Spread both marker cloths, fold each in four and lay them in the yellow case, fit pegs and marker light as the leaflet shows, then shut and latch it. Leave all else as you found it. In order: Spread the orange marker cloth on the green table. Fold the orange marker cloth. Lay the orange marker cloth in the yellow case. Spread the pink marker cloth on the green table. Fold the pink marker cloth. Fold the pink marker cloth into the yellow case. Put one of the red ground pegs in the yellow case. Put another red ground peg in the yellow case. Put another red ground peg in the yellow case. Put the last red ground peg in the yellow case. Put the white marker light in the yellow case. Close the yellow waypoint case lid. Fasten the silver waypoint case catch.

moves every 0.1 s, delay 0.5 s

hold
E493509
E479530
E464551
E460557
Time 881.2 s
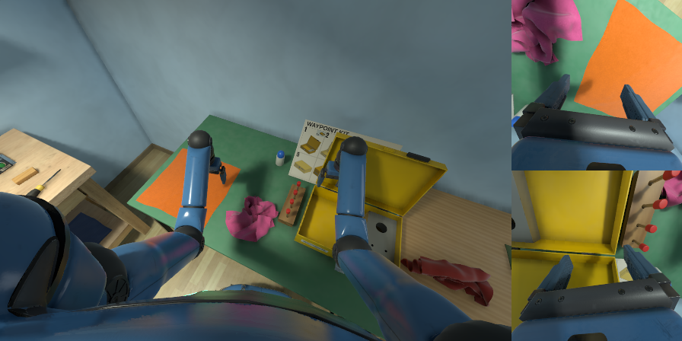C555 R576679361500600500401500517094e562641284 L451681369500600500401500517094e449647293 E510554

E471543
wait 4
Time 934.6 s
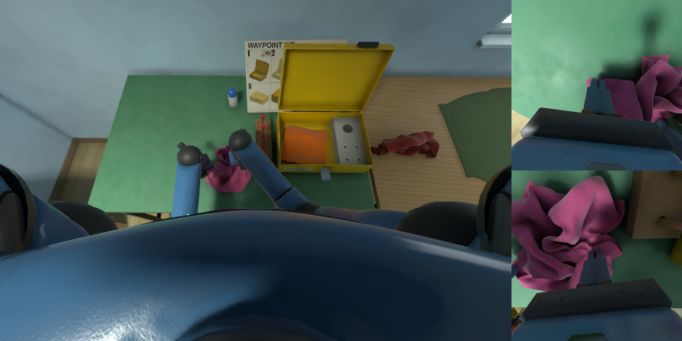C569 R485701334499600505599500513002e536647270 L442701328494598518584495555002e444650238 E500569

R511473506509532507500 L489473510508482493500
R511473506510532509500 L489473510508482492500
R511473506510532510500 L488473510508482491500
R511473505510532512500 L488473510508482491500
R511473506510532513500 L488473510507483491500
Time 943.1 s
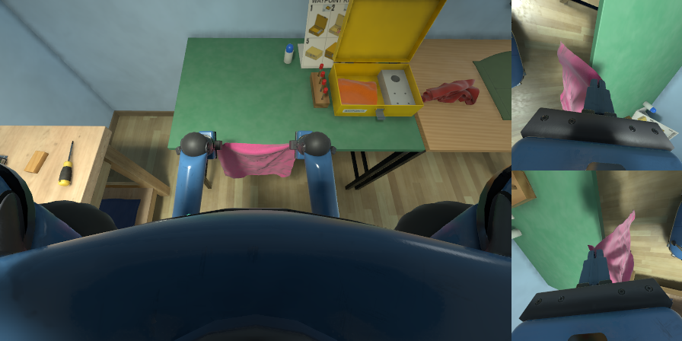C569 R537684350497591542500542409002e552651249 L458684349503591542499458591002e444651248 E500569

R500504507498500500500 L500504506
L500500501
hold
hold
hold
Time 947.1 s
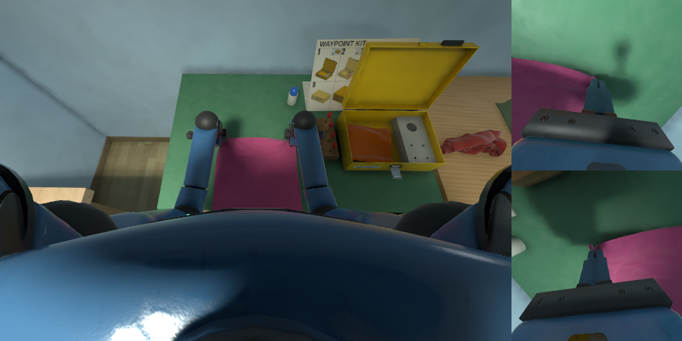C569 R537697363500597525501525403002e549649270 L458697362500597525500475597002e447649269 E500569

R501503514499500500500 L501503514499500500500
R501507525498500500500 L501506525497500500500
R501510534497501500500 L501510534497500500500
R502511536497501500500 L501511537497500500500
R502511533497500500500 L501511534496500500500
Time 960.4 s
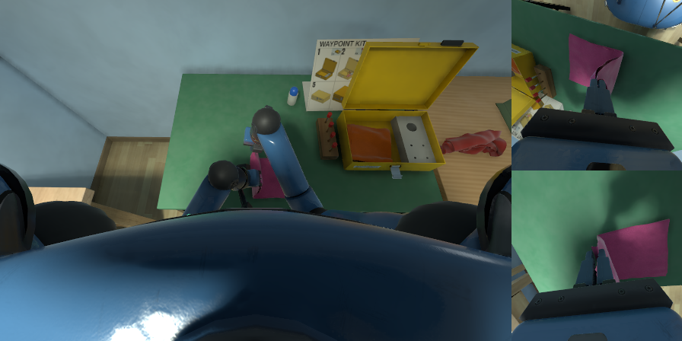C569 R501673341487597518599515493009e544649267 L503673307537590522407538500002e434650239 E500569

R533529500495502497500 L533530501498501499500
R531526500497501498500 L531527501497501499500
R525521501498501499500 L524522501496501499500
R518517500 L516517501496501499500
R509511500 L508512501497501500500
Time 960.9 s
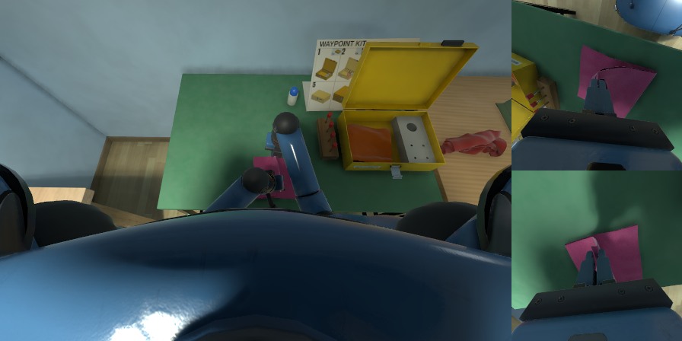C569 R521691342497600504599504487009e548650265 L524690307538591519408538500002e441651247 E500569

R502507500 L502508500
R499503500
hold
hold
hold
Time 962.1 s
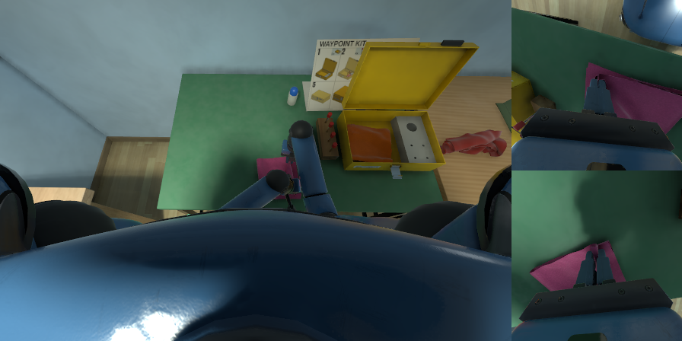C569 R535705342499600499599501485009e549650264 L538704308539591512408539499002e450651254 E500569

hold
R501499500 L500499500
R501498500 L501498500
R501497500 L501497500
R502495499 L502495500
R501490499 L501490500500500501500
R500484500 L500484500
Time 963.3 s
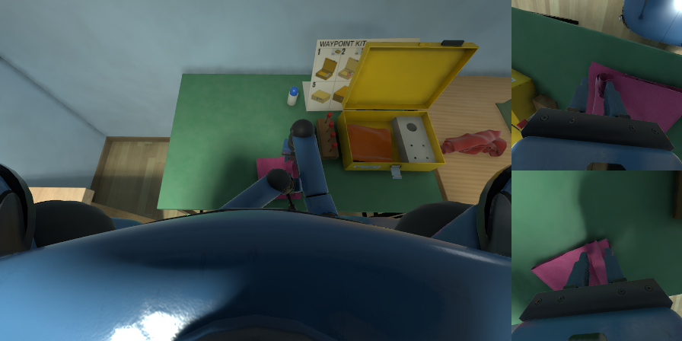C569 R535701342499600500599501485030e550650264 L538701308538592512408539499030e450651254 E500569

R448502499499495502500 L448504499506499514500
R457502499500496502500 L457503499505500512500
R470501499500496501500 L470502499504500508500
R484500499 L483501500502499505500
R494500500 L494500500
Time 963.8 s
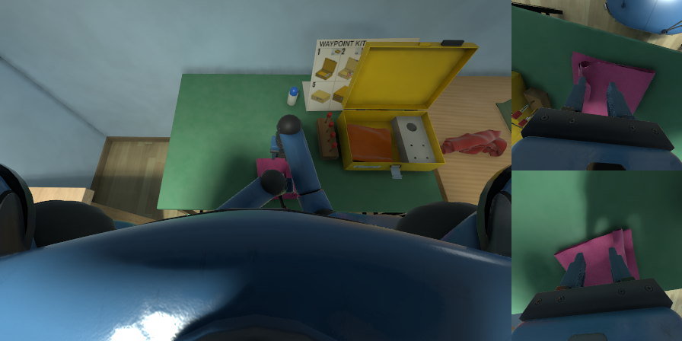C569 R520697342498600500600502492044e546649267 L523696307524595520403525501044e444651250 E500569

R499500500500500501500 L499500500500500501500
hold
hold
R501509499 L503509496500500501500
R503518498500500499500 L506518493500500502500
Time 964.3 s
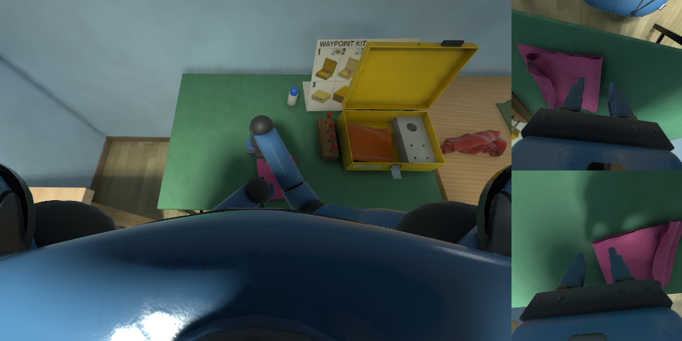C569 R500697341497600499600503499044e540648272 L503698307507596527400507501044e435650243 E500569

R504522497 L507522493500500502500
R503522497500499499500 L506522493500500502500
R502517498 L504516495
R500509500 L502509498
R500504500
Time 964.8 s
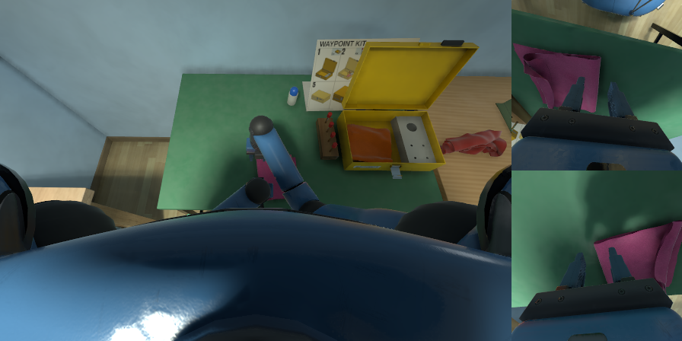C569 R500700341497600498600503499044e540648272 L504700305505596527400505501044e436650244 E500569

hold
L499505500
L499505500499500501500
R500502500
L498504499
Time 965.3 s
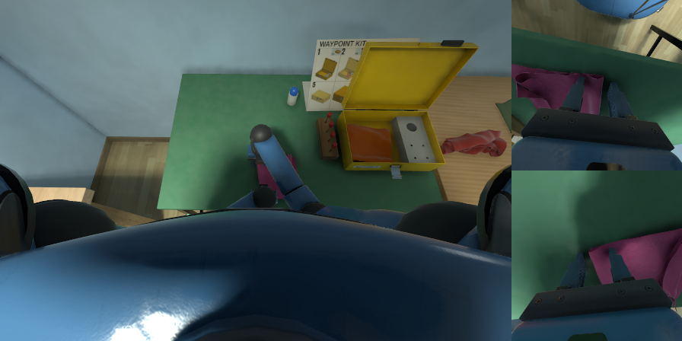C569 R501709340498600498600502500044e541648271 L506708303503596528400503501043e436651245 E500569

R500503500 L499502499
L499502499
hold
hold
hold
R500503500500500501460 L499502500499500501460
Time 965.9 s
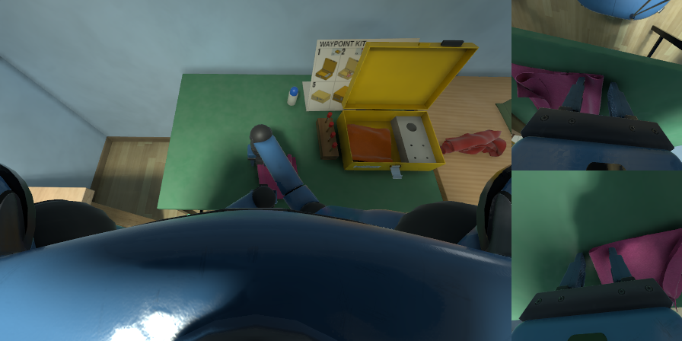C569 R501709341498600499600502500044e541648272 L506708303504596528400504500044e436651245 E500569

R500503500500500501460 L499502500499500501460
R500503500500500501460 L499502499500500501460
L499502499500500501460
L498502500499501501473
R500503500500500500471
L499501500500500500500
hold
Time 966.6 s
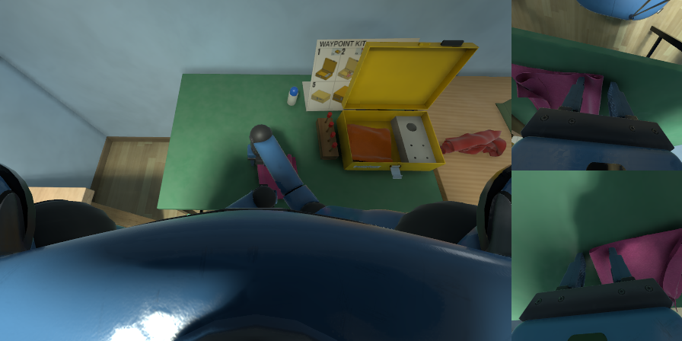C569 R501709341498600499600502500044e541648271 L506708303503596527400503500034e436651245 E500569

hold
hold
hold
hold
hold
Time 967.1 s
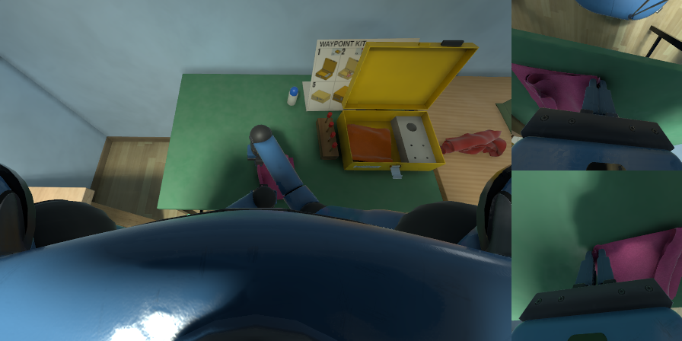C569 R501709340499600499600501500010e541648271 L506708303503596528400503500004e436651245 E500569

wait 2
R504497500500501501500 L502497500498502499500
R508491500500503501500 L504490500497503499500
R514481500501505501500 L508481501497505498500
R519472499502507501500 L510474501496507497500
R522467499502509500500 L510469502497509497500
R523465501503512500500 L508466504499512498500
R524464504506516501500 L504464508502516501500
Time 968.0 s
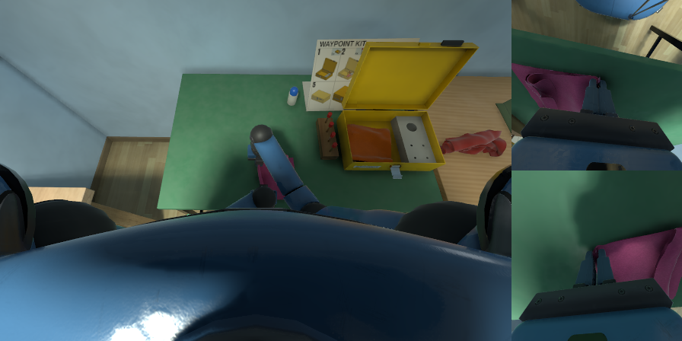C569 R502708340498600499600502500009e541648271 L506707303504596527400503502004e436651245 E500569

R525463505509521501500 L500463513506520505500
R526461507512524501500 L497462516509522508500
R526461508513526502500 L495461518511523510500
R521463509512525504500 L492463522511523510500
R514466512511524506500 L489467528511522509500
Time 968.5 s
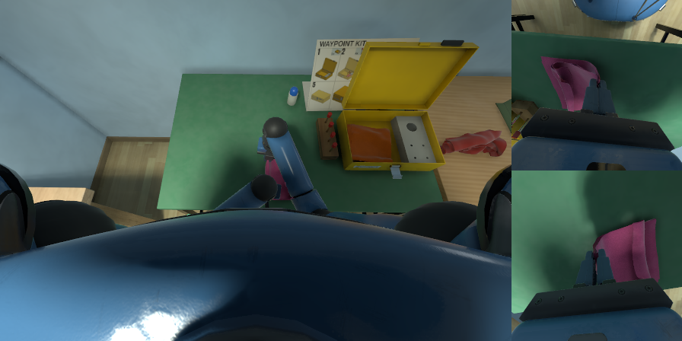C569 R512693340496600504599505484009e545649266 L511692304512597521402508517004e440651247 E500569

R504470516510522508500 L484471535510521508500
R495474519509520509500 L479474541510520508500
R492476521508519510500 L477476544510519508500
R491476521508518511500 L477477545510518508500
R491476520508517512500 L477477545511517508500
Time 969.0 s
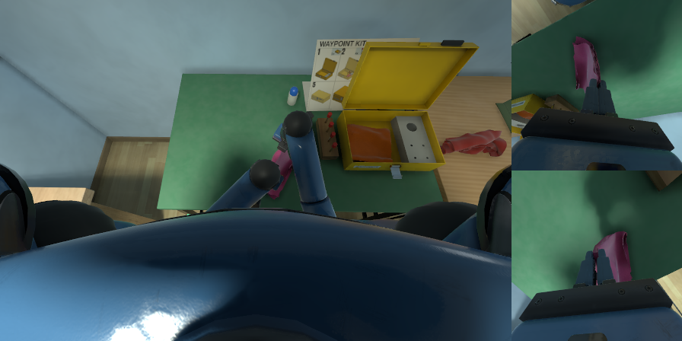C569 R525672344497596526582517445009e549650261 L508671313509594532418489556004e446651251 E500569

R491476520507517513500 L478476545511517509500
R490476520507517513500 L478476545510517510500
R490477520507516513500 L477477545510517510500
R491478519506515514500 L478478544510516509500
R492479517506514513500 L480479540510515509500
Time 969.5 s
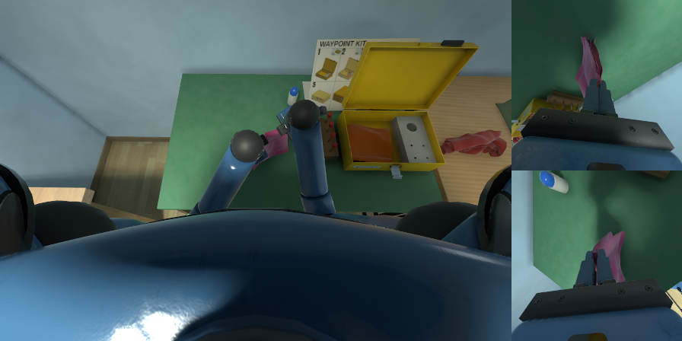C569 R523655356494589545546543422009e547649267 L496655338510588547450464579004e451650260 E500569

R494483513505510510500 L485484529508511507500
R496489507503506507500 L491489518505506505500
R499495503 L496495508502503503500
R500498501500501501500 L499498502
R501499500500501500500
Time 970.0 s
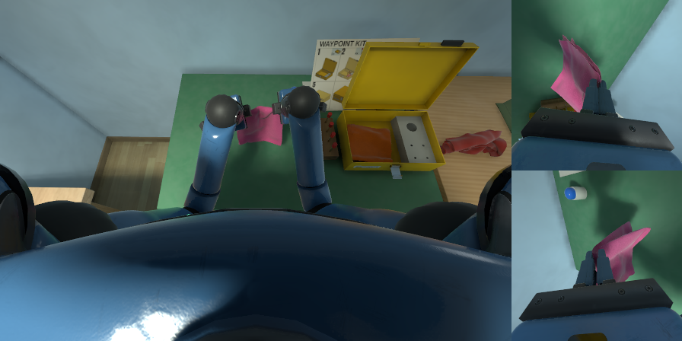C569 R518643366488580559507560420006e544647275 L483643363512580559484443581004e453648273 E500569

hold
hold
hold
hold
hold
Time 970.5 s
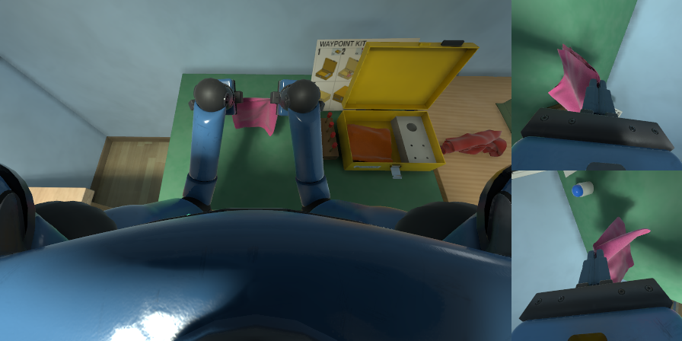C569 R516639370486577563495563422003e543647276 L480639370513577562496438578004e453647277 E500569

B500496500
B500490500
B501483500
B501476500
B501469500
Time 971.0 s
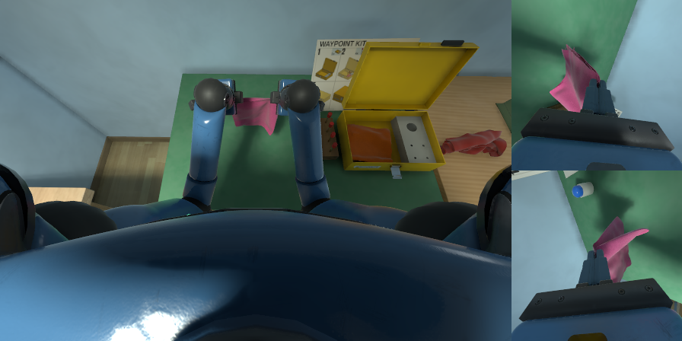C569 R516638370487577563495563422003e543647276 L480639370513577562495438578004e453647277 E500569

R503500500 B501464500
B501459500
B501454500
B502449500
B502446499
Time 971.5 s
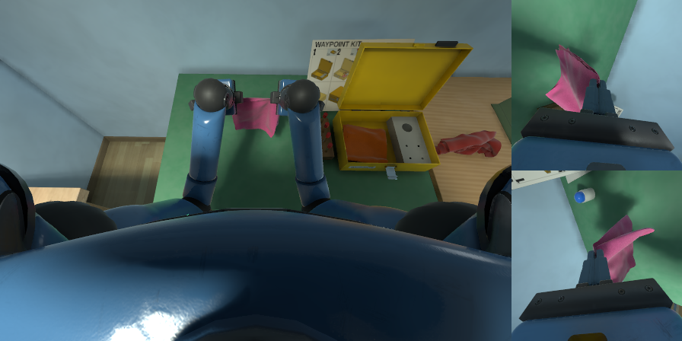C569 R517638370487577563495563422003e546647276 L480639370513577562495438578004e456647277 E500569

B502443499
B502440500
B502438500
B502438500
B502438500
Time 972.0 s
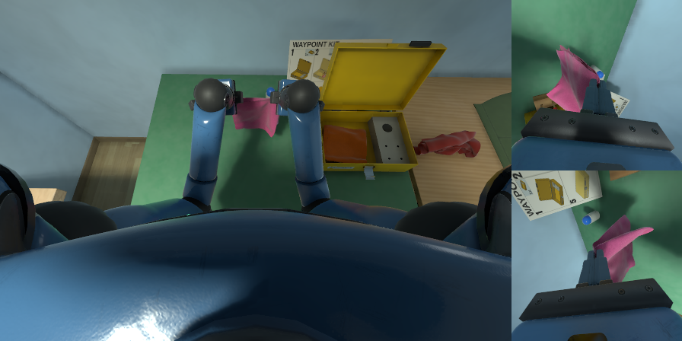C569 R517638370487577563495563422003e547647277 L480639370513577562495438578004e457647277 E500569

B502438500
B502439500
B502441500
B501444499
B501447499
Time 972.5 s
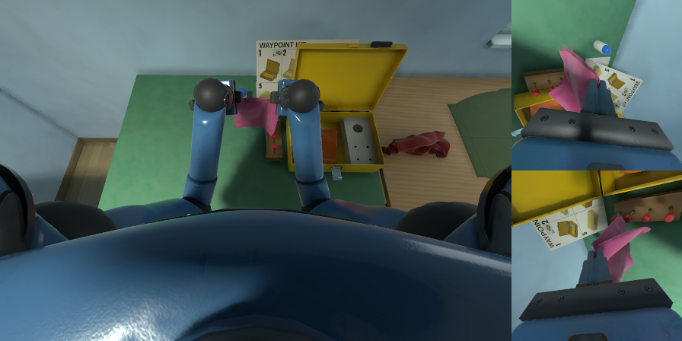C569 R516638370487577563495563422003e547647277 L480639370513577562495438578004e457647277 E500569

B502451500
B502456500
B501461500
B501466500
B501472500
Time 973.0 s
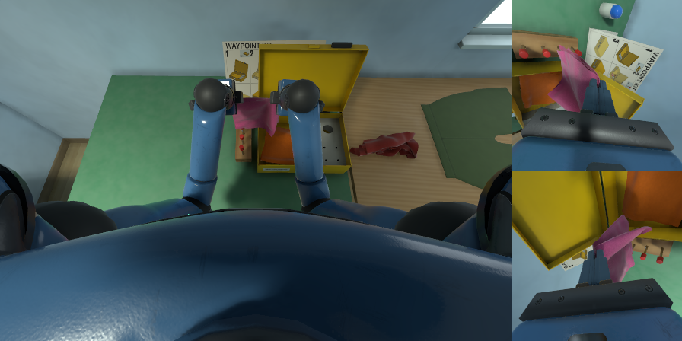C569 R516639370486577563495563422003e543647276 L480639370512577562495438578004e453647276 E500569

B501479500
B500486500
B500492500
hold
hold
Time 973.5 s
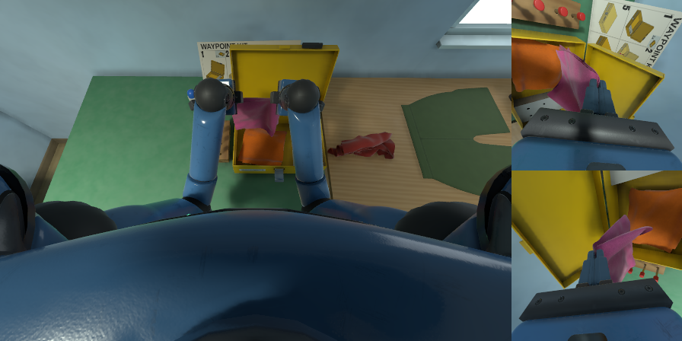C569 R516639370486577563495563422003e544647276 L479639370512577562495438578004e454647277 E500569

hold
hold
hold
hold
hold
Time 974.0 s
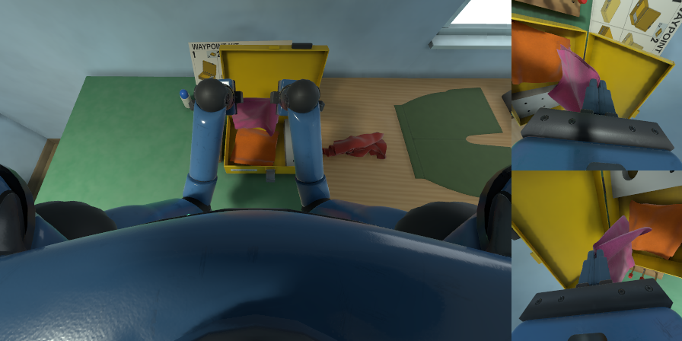C569 R516639370486577563495563422003e543647276 L480639370512577562495438578004e453647277 E500569

hold
hold
hold
hold
R501505505498500500500 L501505505498500500500
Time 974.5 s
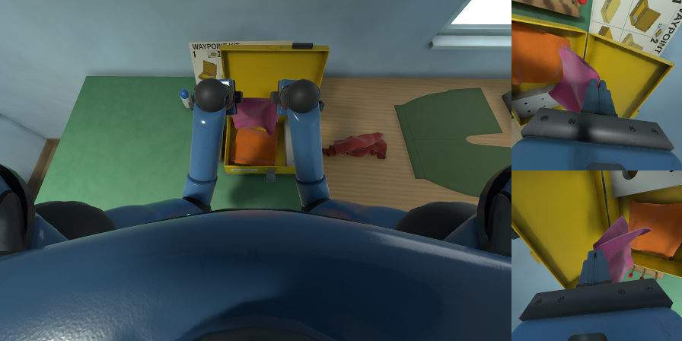C569 R516639370487577563495563422003e543647276 L480639370513577562495438578004e453647277 E500569

R501511512495500499500 L501511512496501501500
R501519521492499498500 L500519521492501502500
R500527527490499498500 L500526528490501503500
R501532528488500498500 L501531529489502503500
R502533524488500498500 L502533525488502502500
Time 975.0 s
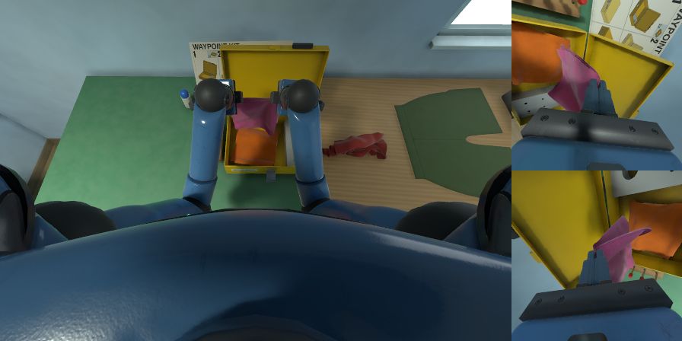C569 R516639370487577563495563422003e543647276 L480639370513577562495438578004e453647277 E500569

R501533512489499498500 L501533512489501501500
R501533499490500499500 L500533499490501501500
R500531487491500500500 L500531487492501501500
R500529478493500500500 L500528478493500500500
R500527472494500500500 L499527472494500500500
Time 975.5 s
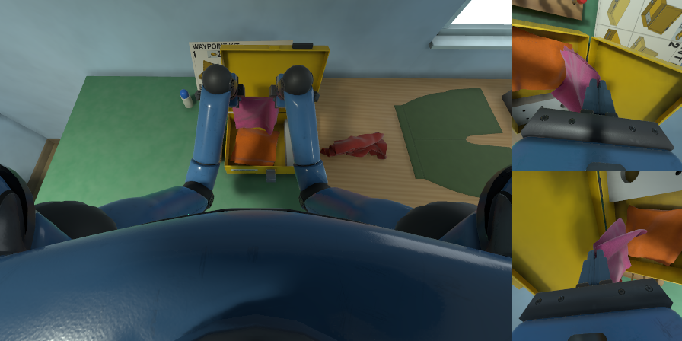C569 R517651381489586549498549413003e542643287 L480651381511586549499450587004e455642287 E500569

R499525469494500500500 L499526469494500500500
R499526468493500500500 L500526468493500500500
R500527467493500500500 L500527467492500500500
R500527466493500500500 L499528466492500500500
R499527466492500500500 L499527466492500500500
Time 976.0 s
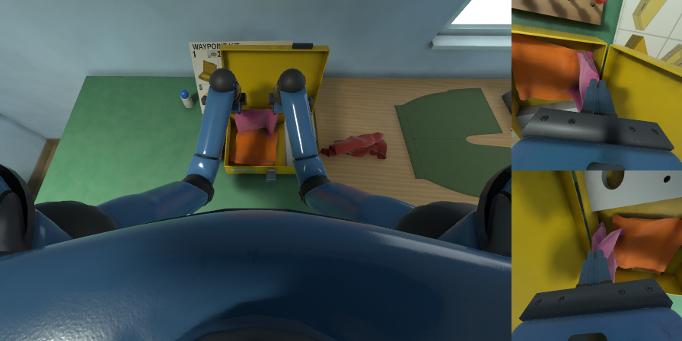C569 R517671378490594532499532405003e542643286 L480670379510594532501468595004e454643286 E500569

R499525469493500500500 L499525469493500501500
R500523472494500500500 L499523472494500501500
R500521475495500500500 L500521475496500500500
R500519479496500500500 L500519479497500500500
R500516482 L499516482497500500500
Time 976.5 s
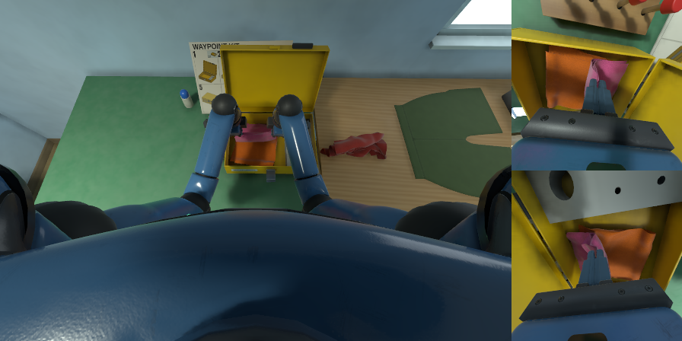C569 R517684362490597521499521402003e545647275 L480684362511597520501480598004e452647276 E500569

R500514484498500500500 L499514484
R500511488 L500511488499500500500
R500507492 L500507492499500500500
R500503496
L500501499
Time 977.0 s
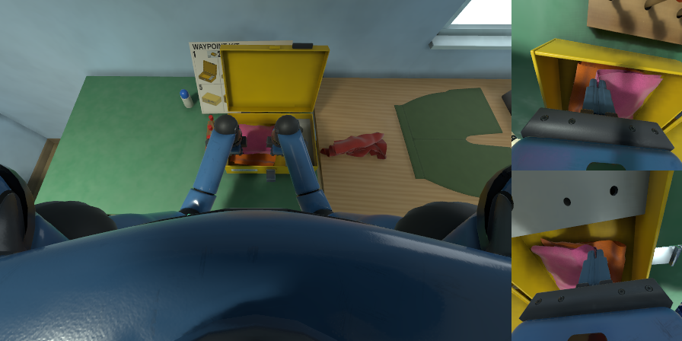C569 R517697347490599510499510401003e547650266 L480697347510599511501489599004e450650266 E500569

hold
hold
R500500499499500500525 L500499499500500500524
R500499498
R500498498 L500499498
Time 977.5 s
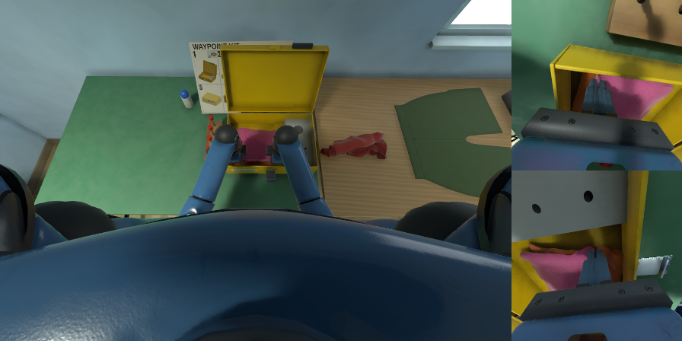C569 R517702341490599509499509400003e548650261 L480702342510599508501492600004e448650262 E500569

R500498498 L500498497
R500496497 L500495496
R500492497 L500490497
R500484497 L500481498
R500475498501500501500 L500472499501500500500
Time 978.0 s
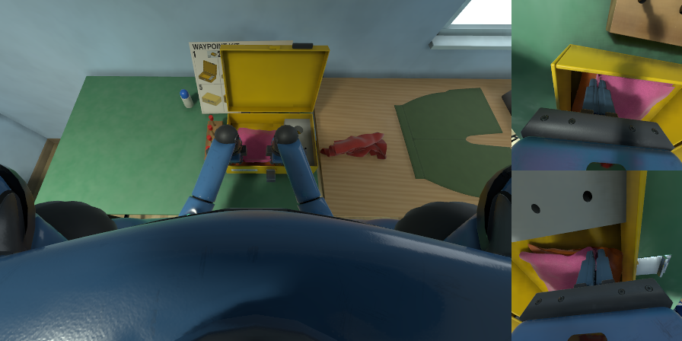C569 R517702341490599508499508400022e548650261 L480702341510599508501492600004e448650261 E500569

R500465502503500501500 L500462503503500499500
R501459506504501501500 L499457507505499498500
R506458508506504502500 L496459509505495497500
R513461508506508502500 L491467509505489496503
R525472504505515502500 L484480506503481496500
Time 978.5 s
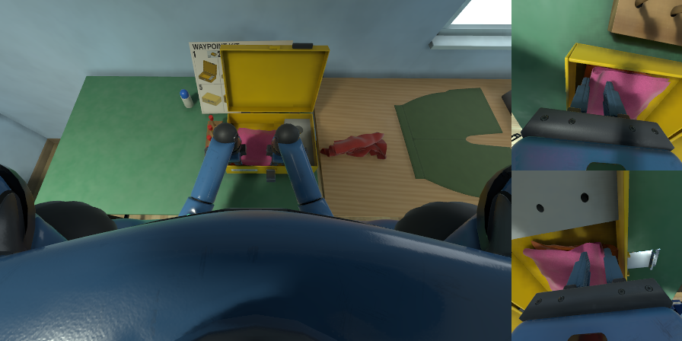C569 R517694339490599509499509400028e549650260 L480693340510599509501491600028e448650260 E500569

R535483499504521502500 L479492502501475496500
R542491495504526502500 L476499500500472495500
R545494494504528502500 L475501499500471494500
R546494494504528503500 L475501499500471494500
R546494494504528503500 L475501499500471494500
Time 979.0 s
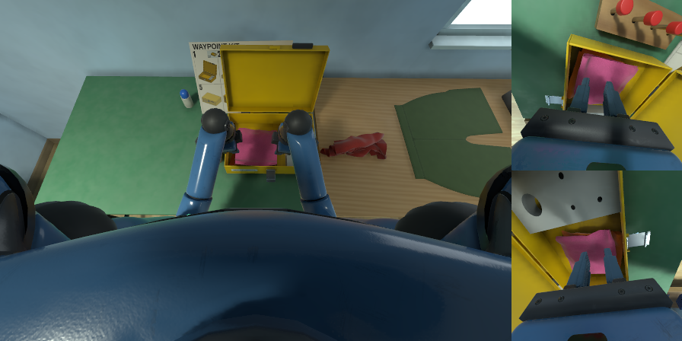C569 R521674343488597519489518402028e548650262 L477675344514597519487482598028e448650262 E500569

R547495494505528503500 L475502499500470493500
R547495494506528504500 L475502499500471493500
R546495493506528505500 L476501499500472493500
R546495493506528506500 L478501499500474493500
R547494494507527506500 L484501499500481495500
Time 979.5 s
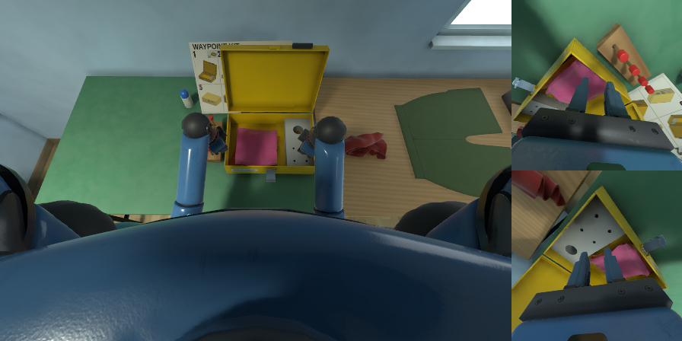C569 R548669340496595532438523425028e552651251 L462674344511596527432488572031e445651256 E500569

R547494494508527507500 L490501499500488497500
R547494494508527508500 L495500500501494499500
R546494494508526508500
R545495494509525507500
R541495495509523507500 L500500500
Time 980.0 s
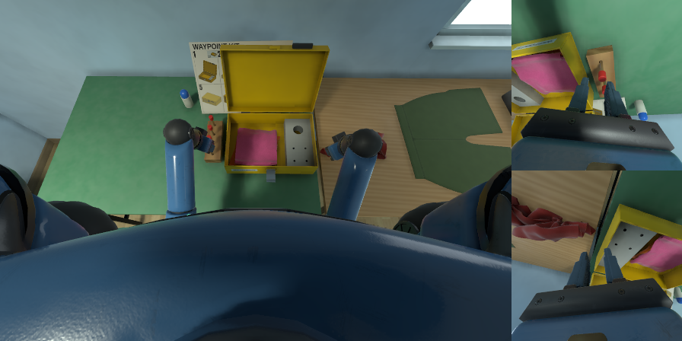C569 R571666337505591541408520465028e551651245 L450675343510594532406499533031e444651251 E500569

R531496496507517506500
R520497498504511504500
R509499499
hold
R500500500500500500500
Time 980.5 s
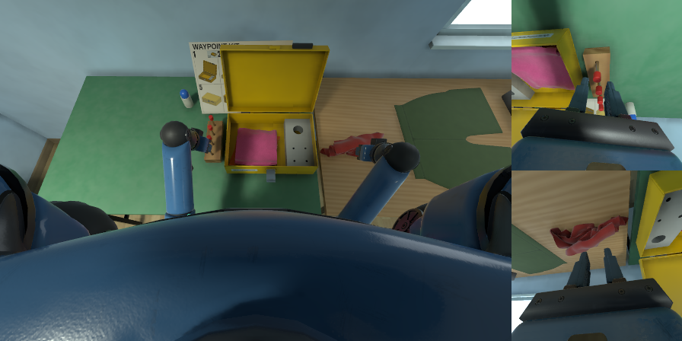C569 R598663333514584552402505520028e548651245 L448675343509594533403500526031e444651250 E500569

hold
L500501500
L501509503
L502518506
L502523508
L502524508
